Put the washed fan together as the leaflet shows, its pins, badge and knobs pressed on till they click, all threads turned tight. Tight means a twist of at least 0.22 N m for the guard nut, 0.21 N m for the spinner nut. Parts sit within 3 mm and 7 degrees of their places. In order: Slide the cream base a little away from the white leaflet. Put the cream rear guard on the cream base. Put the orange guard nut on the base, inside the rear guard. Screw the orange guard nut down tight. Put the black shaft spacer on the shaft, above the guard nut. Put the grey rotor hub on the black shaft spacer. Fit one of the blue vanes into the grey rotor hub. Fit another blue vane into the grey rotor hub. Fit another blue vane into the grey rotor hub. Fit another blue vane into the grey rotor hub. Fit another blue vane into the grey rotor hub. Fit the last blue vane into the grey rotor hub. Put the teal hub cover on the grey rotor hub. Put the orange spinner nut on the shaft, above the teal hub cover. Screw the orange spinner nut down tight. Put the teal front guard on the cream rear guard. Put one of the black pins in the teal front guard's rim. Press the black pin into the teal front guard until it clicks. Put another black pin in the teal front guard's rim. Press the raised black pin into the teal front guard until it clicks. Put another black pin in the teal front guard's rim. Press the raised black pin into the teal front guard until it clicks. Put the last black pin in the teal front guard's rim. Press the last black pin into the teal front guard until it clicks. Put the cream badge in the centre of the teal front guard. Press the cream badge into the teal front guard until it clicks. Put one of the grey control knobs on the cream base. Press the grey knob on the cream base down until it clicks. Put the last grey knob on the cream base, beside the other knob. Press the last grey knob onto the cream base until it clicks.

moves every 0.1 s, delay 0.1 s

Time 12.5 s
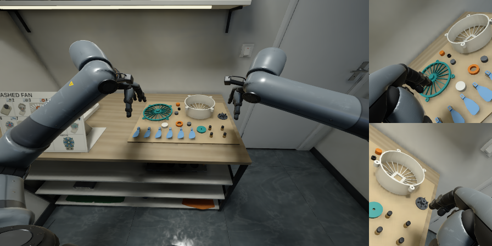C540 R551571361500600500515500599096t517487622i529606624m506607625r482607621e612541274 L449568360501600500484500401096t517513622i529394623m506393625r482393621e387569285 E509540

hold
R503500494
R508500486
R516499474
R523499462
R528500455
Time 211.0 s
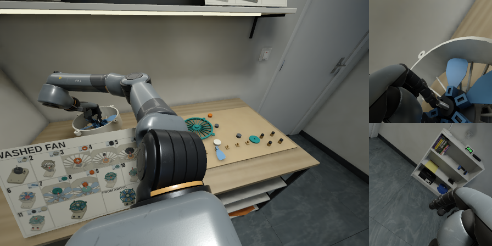C540 R609571188499600500597501525096t517487622i529606623m506607625r482607621e531531109 L378602382488599504486502401006t515471623i525441625m506456568r487459561e461543347 E576540

L499492502t501502500
L498484502
L502479496t501500500i500499500
L508475488t501500500i501495500m500500503r500501503
L520469483501501500500t501499500m500500505r500501504
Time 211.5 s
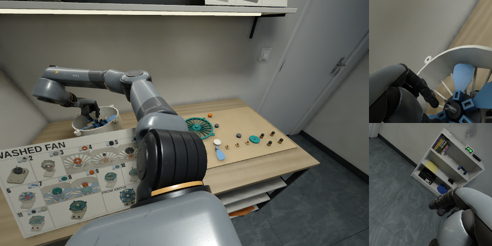C540 R609571188499600500597501525096t517487622i529606623m506607625r482607621e531531108 L379594380487599504487502401009t516473623i525439625m506456569r487459562e463539347 E576540

L534464479501503499500m500500505r500501504e527449501
L546465480500505498500r500500503e535446497
L553468484499507498500m500500502r500500502
L558473487499509498500
L559476489499510498500
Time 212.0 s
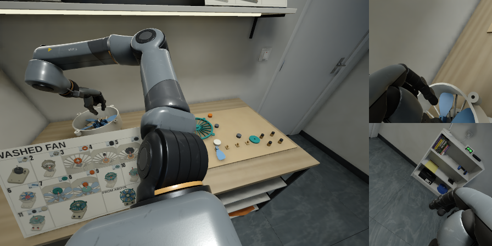C540 R609571188499600500597501525096t517487622i529606623m506607625r482607621e531531109 L403577371489599507477504403010t517472623i525436625m506456574r487460566e481512345 E576540

L560479490499511498500
L561483491499511497500
L564486492499511497500
L564489493499511497500
L564492494499511498500
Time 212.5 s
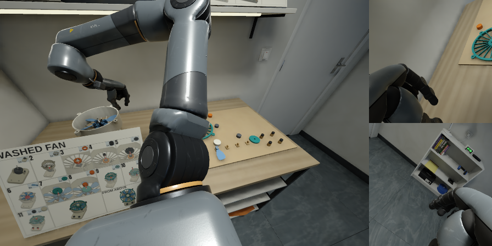C540 R609571188499600500597501525096t517487622i529606623m506607625r482607621e531531109 L436568366494599508459505409010t517472623i525436625m506456575r487460567e506498335 E576540

L564495495499511498500
L564498495499510497500e545494470
L564501495499510497500e543497468
L564504495499511497500
L563507496499511498500
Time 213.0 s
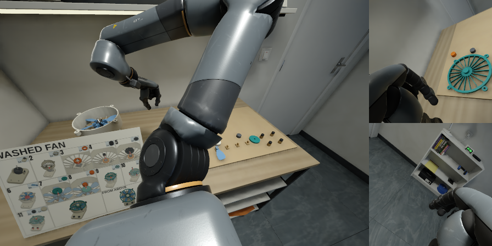C540 R609571188499600500597501525096t517487622i529606623m506607625r482607621e531531109 L471568363498600508442506419010t517472623i525436625m506456575r487460567e531496319 E576540

L564511497499511498500
L564514497499511498500
L562517497499511498500
L560520497499510497500
L559525497499510497500
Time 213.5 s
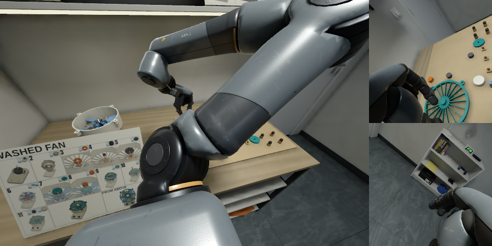C540 R609571188499600500597501525096t517487622i529606623m506607625r482607621e531531109 L504576362502600506428506431010t517472623i525436625m506456575r487460567e549502300 E576540

L557529497499510498500e516511473
L555534496499509498500
L552539496500508498500
L546544495500506499500
L540548495500504499500
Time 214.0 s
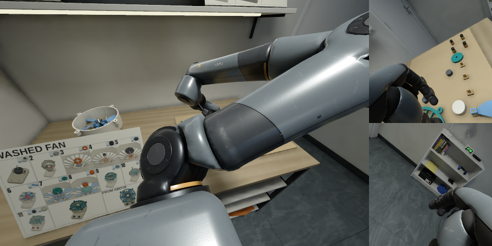C540 R609571188499600500597501525096t517487622i529606623m506607625r482607621e531531109 L532595360505600504418506443010t517472623i525436625m506456575r487460567e557510290 E576540

L531551494e510520505
L521550494500501499500e509520511
L511540495e507518512
L504528496
L501515498
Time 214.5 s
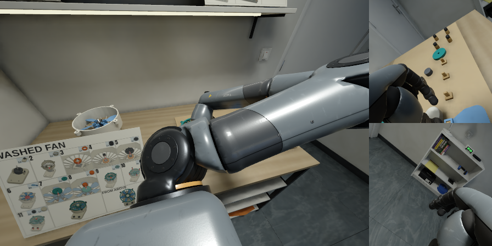C540 R609571188499600500597501525096t517487622i529606623m506607625r482607621e531531108 L542618356506600503417507445010t517472623i525436625m506456575r487460567e562520293 E576540

hold
hold
hold
L499510500
L499521499501501500500
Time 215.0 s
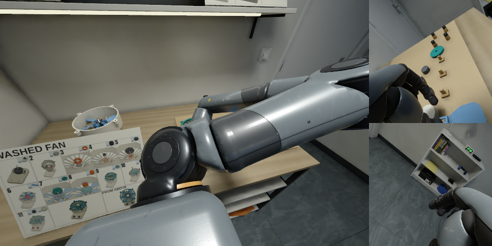C540 R609571188499600500597501525096t517487622i529606623m506607625r482607621e531531109 L542621356506600504417507445010t517472623i525436625m506456575r487460567e563522295 E576540

L499523499
L500519500
L500511500
hold
hold
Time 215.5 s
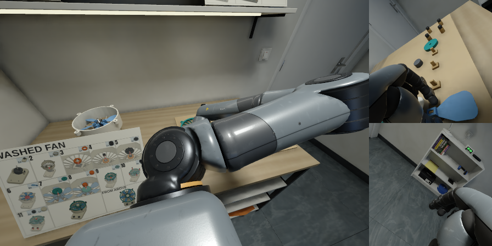C540 R609571188499600500597501525096t517487622i529606623m506607625r482607621e531531109 L542629356506600504416507446010t517472623i525436625m506456575r487460567e564528299 E576540

Lt500498500i500502500
Lt500496500i500505500
hold
Lt500496500i500505500
Lt500497500i500505500
Lt500497500i500505500
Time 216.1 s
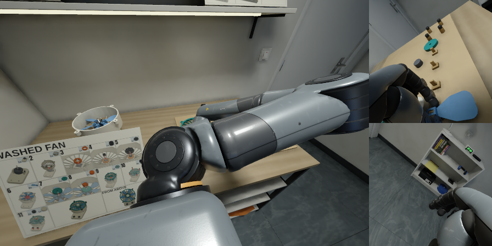C540 R609571188499600500597501525096t517487622i529606623m506607625r482607621e531531109 L542629356506600504416507446002t517468623i525441625m506456575r487460567e564528299 E576540

Lt500501500i500501499
Lt501496499i500504498m500500499r500500499
Lt501494498i500506497m500500497r500500497
hold
Lm500500497r500500497
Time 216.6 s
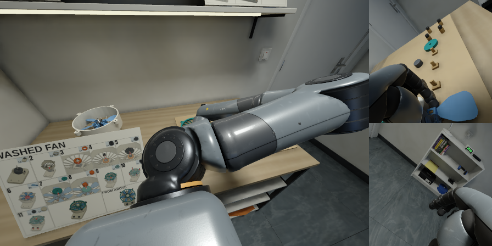C540 R609571188499600500597501525096t517487622i529606623m506607625r482607621e531531108 L542629356506600504416507446000t517467623i524443624m506456573r487460565e564528298 E576540

Lm500500497r500500497
Lm500500497r500500497
L500498500m500500497r500500497
L500492500e497491499
L498485500m500500497r500499498
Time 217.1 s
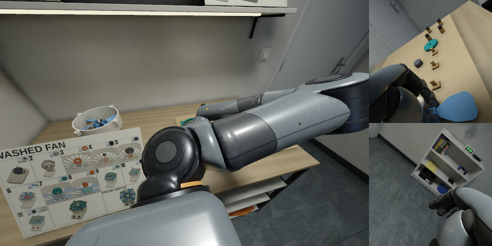C540 R609571188499600500597501525096t517487622i529606623m506607625r482607621e531531108 L542628356506600504416507446000t517466623i524443624m506456568r487460560e563527298 E576540

L492477504
L483471507
L472465511
L462461514e489487521
L454462514499499500500e486487529
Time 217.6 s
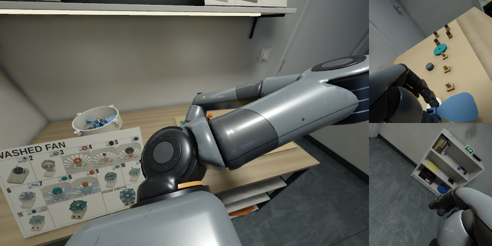C540 R609571188499600500597501525096t517487622i529606623m506607625r482607621e531531109 L533613360506600505416508446000t517467623i524443624m506456566r487459559e560520302 E576540

L448464513499496500500e484490532
L446468511500489500500
L446471510500482500500
L450476508500475500500
L453479507499469501500
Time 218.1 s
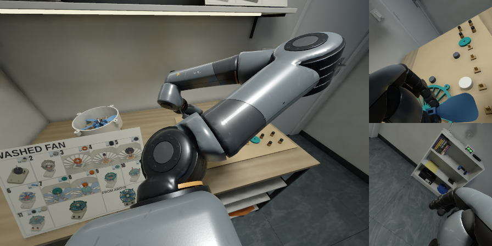C540 R609571188499600500597501525096t517487622i529606623m506607625r482607621e531531108 L505595366506600505429508431000t517467623i524443624m506456566r487459559e552516315 E576540

L455482507499466501500
L456484507500464501500e500502502
L457486506500464501500e501504502
L456487506499464501500e502508504
L455488506499464501500e502511508
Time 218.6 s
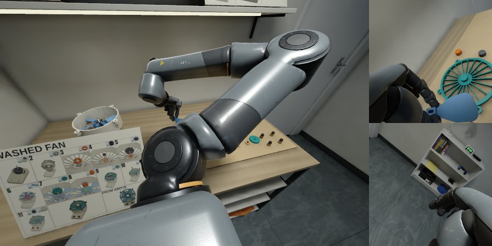C540 R609571188499600500597501525096t517487622i529606623m506607625r482607621e531531109 L481586369502600507484507402000t517467623i524443624m506456566r487459559e551517318 E576540

L456489507500465501500e501513510
L455490507500464502500e499515512
L454492507499464502500
L454492507499464501500
L455494506500464501500
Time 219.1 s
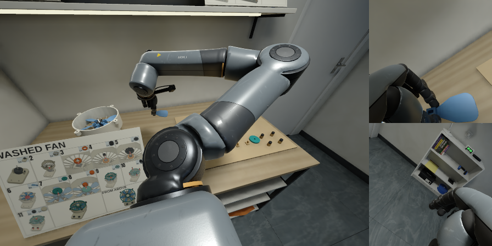C540 R609571188499600500597501525096t517487622i529606623m506607625r482607621e531531109 L457580372497600505547506412000t517467623i524443624m506456566r487459559e549524327 E576540

L454495507500464501500
L453496507499464501500
L453498507499464501500
L453499507500464501500
L453501507500465501500
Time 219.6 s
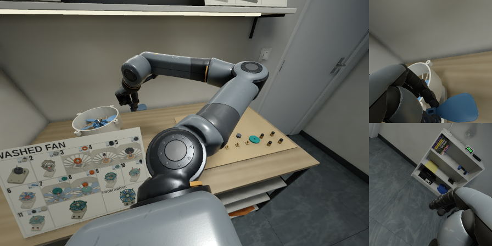C540 R609571188499600500597501525096t517487622i529606623m506607625r482607621e531531108 L432577375495600501591505460000t517467623i524443624m506456566r487459559e538538342 E576540

L452503507499464501500
L451505507499465501500
L450508508500467501500
L447513508500472501500
L445518509500479501500
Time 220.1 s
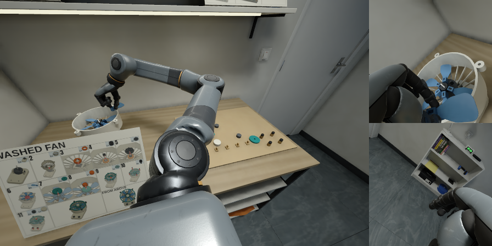C540 R609571188499600500597501525096t517487622i529606623m506607625r482607621e531531108 L406580378495600497597505522000t517467623i524443624m506456566r487459559e511548355 E576540

L450525510501488501500
L458531511501495501500
L474529510
L488523508
L496514504e494499500
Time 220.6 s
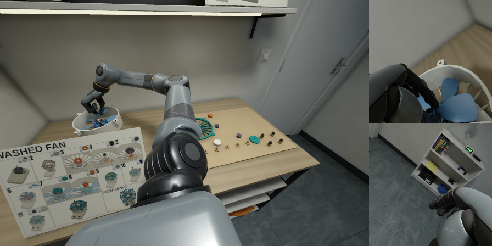C540 R609571188499600500597501525096t517487622i529606623m506607625r482607621e531531108 L385594383496600496593506537000t517467623i524443624m506456566r487459559e491549357 E576540

hold
L501502500501500500500
hold
L500500500501499500500
L500502501505493501500
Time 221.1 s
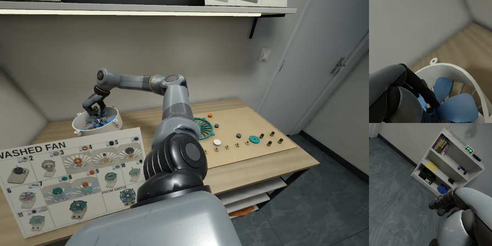C540 R609571188499600500597501525096t517487622i529606623m506607625r482607621e531531109 L384596384495600497593505538000t517467623i524443624m506456566r487459559e490548357 E576540

L499503501509488501500
L499502501507491500500
L500501500
L500500500500499500500
hold
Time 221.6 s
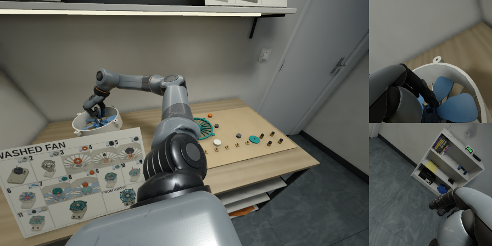C540 R609571188499600500597501525096t517487622i529606623m506607625r482607621e531531109 L384597385495600505587502549000t517467623i524443624m506456566r487459559e490548357 E576540

hold
L500502499500500499500
L499504499
L499505500499500499500
L500505500
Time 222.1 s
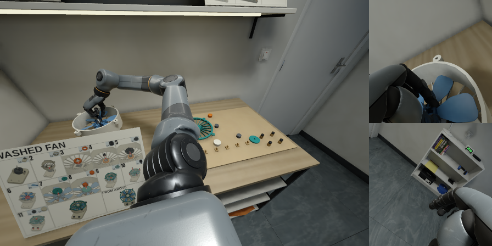C540 R609571188499600500597501525096t517487622i529606623m506607625r482607621e531531109 L383598385496600505587502549000t517467623i524443624m506456566r487459559e488548357 E576540

L500504500
hold
hold
hold
L501503500500503500500
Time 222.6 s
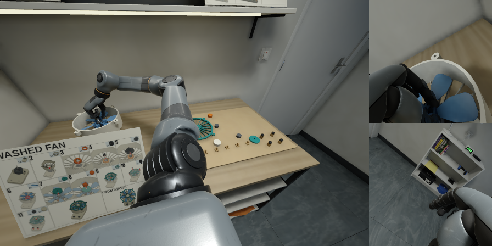C540 R609571188499600500597501525096t517487622i529606623m506607625r482607621e531531108 L383600384496600504587502549000t517467623i524443624m506456566r487459559e488549357 E576540

L502506500500507500500t502494499i499504499r500499499
L502507500500508500500
L502505499500507500500
L501503499500505500500
hold
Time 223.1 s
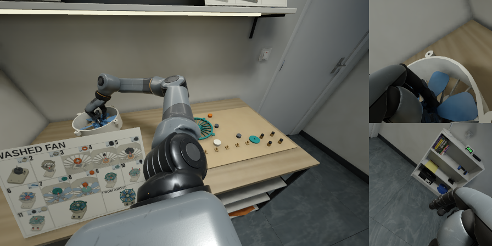C540 R609571188499600500597501525096t517487622i529606623m506607625r482607621e531531108 L384602384497600504592501539000t517466623i524442625m506456566r487458558e491549357 E576540

hold
hold
Lt501498499i500503499
Lt500499500i500501500
Lt500501500i500499500
Lt500502500i500498500
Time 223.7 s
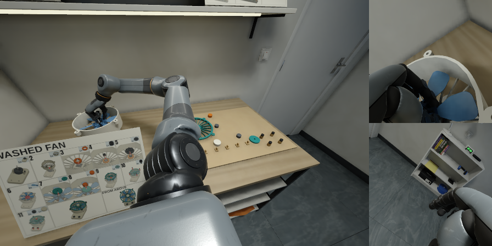C540 R609571188499600500597501525096t517487622i529606623m506607625r482607621e531531108 L384602384496600504592502538001t517467623i524442625m506456566r487458558e491549357 E576540

Lt500502500i500497500
hold
Li500498500m500500502r500501502
Lm500500505r500501505
L500497501i500499500m500500506r500502506
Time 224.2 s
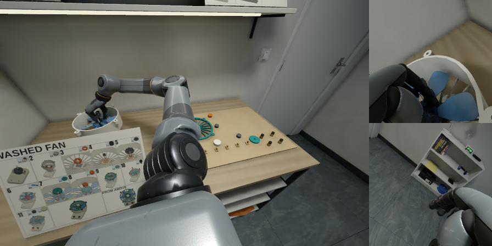C540 R609571188499600500597501525096t517487622i529606623m506607625r482607621e531531108 L384602384496600504592502538005t517469623i525439625m506456568r487459560e491549357 E576540

L499490502r500501504
L499484502m500500503r500501503
L499480501t500501500m500500503r500500502
L499480501r500500502
L500481500
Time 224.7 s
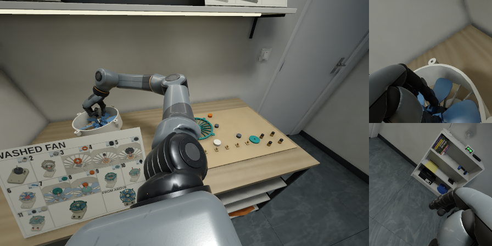C540 R609571188499600500597501525096t517487622i529606623m506607625r482607621e531531109 L384594385496600504592502538006t517469623i525438625m506456574r487460565e491547357 E576540

L500486500r500500501
hold
hold
hold
Lt500501501i500498501
Lt500510502i501487502
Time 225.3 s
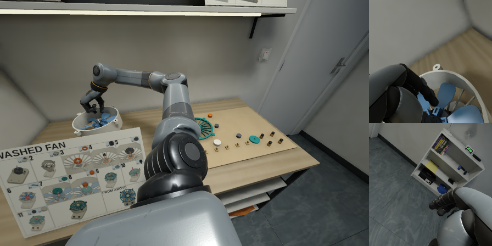C540 R609571188499600500597501525096t517487622i529606623m506607625r482607621e531531108 L384591385496600504592502538006t517470624i525438625m506456574r487460566e490546357 E576540

Lt500525502i503472502
Lt500536499i503464499
Lt500533496i503470496
hold
hold
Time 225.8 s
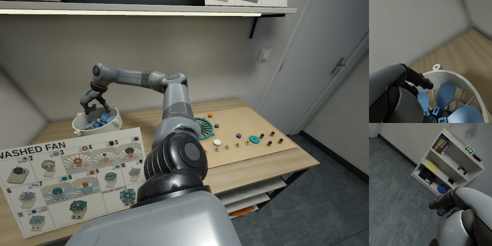C540 R609571188499600500597501525096t517487622i529606623m506607625r482607621e531531108 L384591385496600504592502538066t517509623i529398625m506456574r487460566e490546357 E576540

hold
hold
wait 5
L506491498t500493502i500499500
L514482496500501500500t500486502i499505500
L529476494500504500500t500483498i499511500
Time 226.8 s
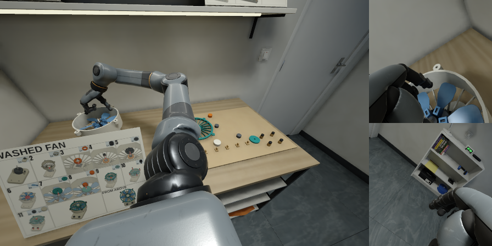C540 R609571188499600500597501525096t517487622i529606623m506607625r482607621e531531108 L386588385496600504592502538066t517509622i529398625m506456574r487460566e494546357 E576540

L543473493500507500500t501486494i499512499e541499498
L554476494500512499500t500495496i499511493e553498493
L560481495500518499500t500498496i500505495e557498488
L561488496499523499500t500498499i500501500e559497482
L560492497499526499500t500493498i500504501m500500498r500500498
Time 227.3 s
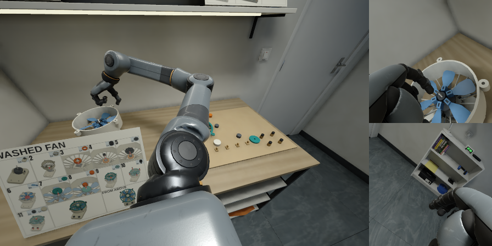C540 R609571188499600500597501525096t517487622i529606623m506607625r482607621e531531108 L411576382497600506599502517041t517493618i527414620m506456574r487460566e521546352 E576540

L559495497499529499500t500500499i500502498m500500501r500500501
L557498497499531499500i500499497m500500501r500500501
L556500498499532499500i500498497
L555502498499532499500i500499499
L556503499499532500500
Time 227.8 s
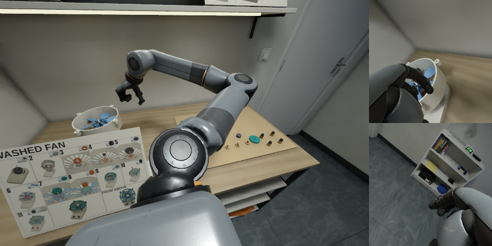C540 R609571188499600500597501525096t517487622i529606623m506607625r482607621e531531109 L442575381500600505593502462040t517492617i527415618m506456575r487460567e546540335 E576540

L557504499499532500500e530482460
L557505499499532499500
L555506499499532499500
L555507499499532500500
L556508499499532500500
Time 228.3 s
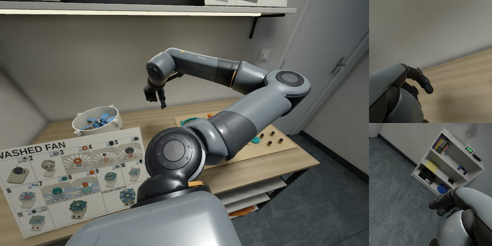C540 R609571188499600500597501525096t517487622i529606623m506607625r482607621e531531109 L473577381502600503556501417040t517492617i527415618m506456575r487460567e560532315 E576540

L556509499499532500500
L556510499499532499500
L555510500500532499500
L555511500500532500500e503491478
L555512500499532500500
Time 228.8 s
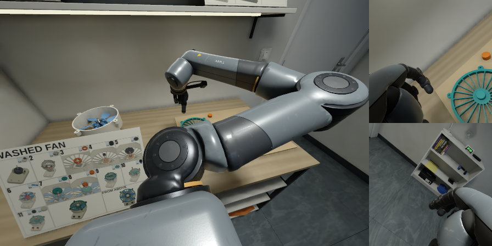C540 R609571188499600500597501525096t517487622i529606623m506607625r482607621e531531109 L503582380502600501499501400040t517492617i527415618m506456575r487460567e564529299 E576540

L555512499499532500500
L555513499500532499500
L556514500500532499500
L554514500499531500500e500500498
L554515499499532500500e501502500
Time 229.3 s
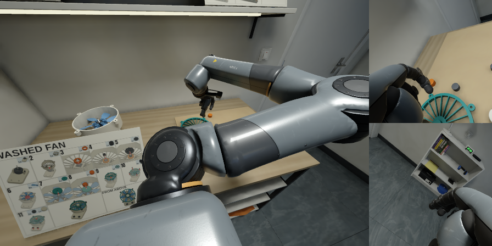C540 R609571188499600500597501525096t517487622i529606623m506607625r482607621e531531109 L532589380501600500443500418040t517492617i527415618m506456575r487460567e565528294 E576540

L554516499500532500500e501504503
L554517499500532500500
L553518499500531499500
L553519499500531499500
L553521499500529500500e501513510
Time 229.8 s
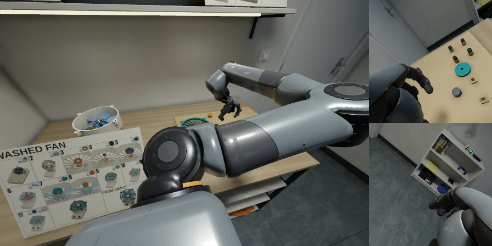C540 R609571188499600500597501525096t517487622i529606623m506607625r482607621e531531109 L562598379500600499407500464040t517492617i527415618m506456575r487460567e566534297 E576540

L554523499500527500500e500513512
L556526498500524499500
L556529497501520499500
L551532496501514499500
L544533496500509499500
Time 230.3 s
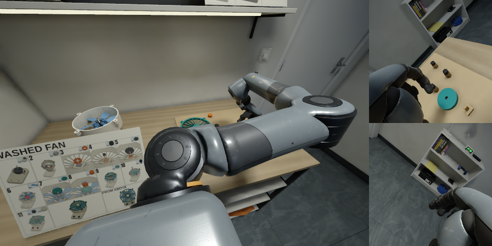C540 R609571188499600500597501525096t517487622i529606623m506607625r482607621e531531108 L591612378499600500400499508040t517492617i527415618m506456575r487460567e566544302 E576540

L528529496
L514523497501501500500e500510502
L506513498
hold
hold
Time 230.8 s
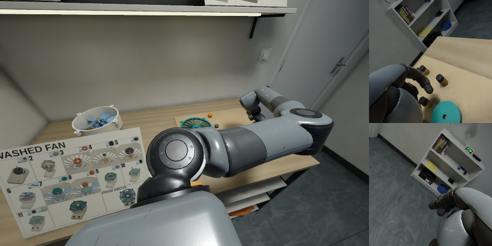C540 R609571188499600500597501525096t517487622i529606623m506607625r482607621e531531108 L603624376499600500401499515040t517492617i527415618m506456575r487460567e566549303 E576540

hold
hold
L500506500500500499500
L500513499
L499518499
L499520499
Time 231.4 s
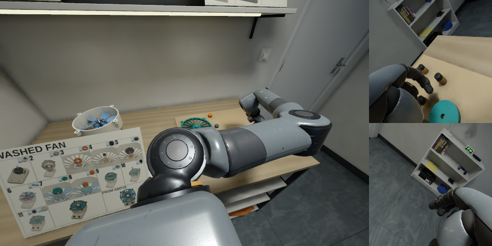C540 R609571188499600500597501525096t517487622i529606623m506607625r482607621e531531109 L603627376500600500401500514040t517492617i527415618m506456575r487460567e566552304 E576540

L500517500
L500512500t500497496i500503496
L500508500t500495493i500505493
L500506500t500495493i500505493
L500504500t500496496i500503496
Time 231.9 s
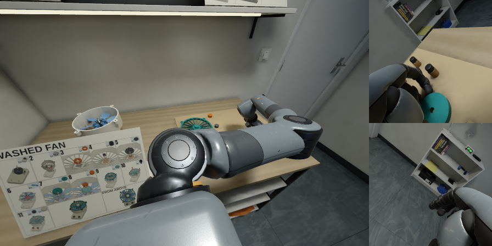C540 R609571188499600500597501525096t517487622i529606623m506607625r482607621e531531108 L603635376500600500401500514035t517489612i527419613m506456575r487460567e565555305 E576540

L499503500t500498502i500502502m500500499r500500499
Lt500498503i499504503m500500497r500500497
hold
L500503500499500500500m500500497r500500497
Li500503500m500500497r500500497
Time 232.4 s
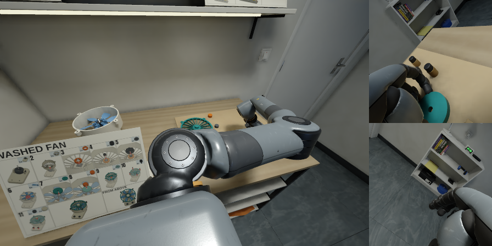C540 R609571188499600500597501525096t517487622i529606623m506607625r482607621e531531109 L603635376501600500401501514034t517488612i527419614m506456572r487460564e566556306 E576540

hold
Lm500500497r500500497
hold
hold
L499496500m500500499r500499499
L498487501
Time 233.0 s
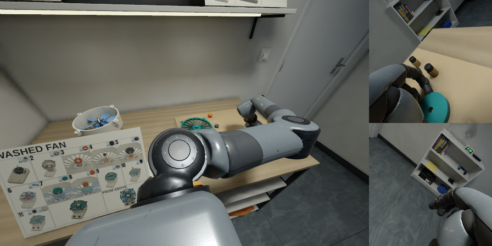C540 R609571188499600500597501525096t517487622i529606623m506607625r482607621e531531109 L603634376500600499401500514034t517488612i527419614m506456568r487459560e566555305 E576540

L493477508500499500500e500485503
L485469515500498500500i500503499
L472463522500495500500t501497499
L463461526500492500500
L455463526500487500500
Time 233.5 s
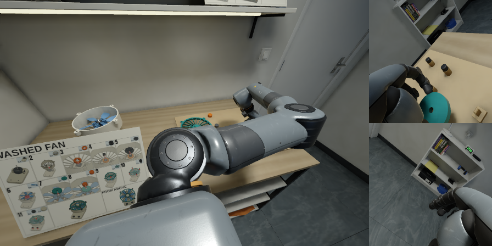C540 R609570188499600500597501525096t517487622i529606623m506607625r482607621e531531109 L592617385501600500400501507034t517488612i527420614m506456567r487459559e564546308 E576540

L449467524500483500500e495479508
L447472520499479500500e495479507
L445475517499476500500
L443479515500473501500
L444482513500472501500
